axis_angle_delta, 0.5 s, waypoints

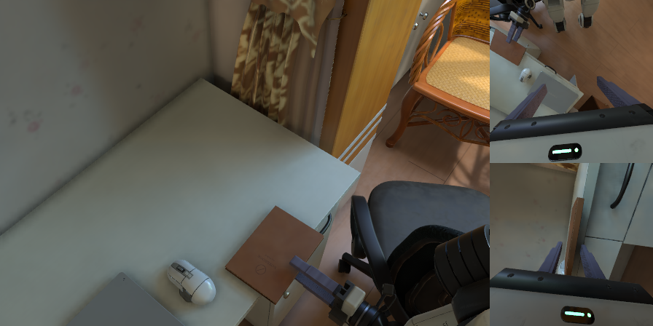R 227 -449 759, 70 -72 -5, -4 3 -100, 46. L 434 -70 1192, 0 0 -100, 0 100 0, 128. Camera 387 -19 1777, -6 -59 -80, -100 10 0

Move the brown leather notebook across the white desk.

right position: 0.0 0.0 0.0; rotation: 0.86 -0.09 -0.50 0.2; gripper: 0.3
left position: 0.1 0.0 0.0
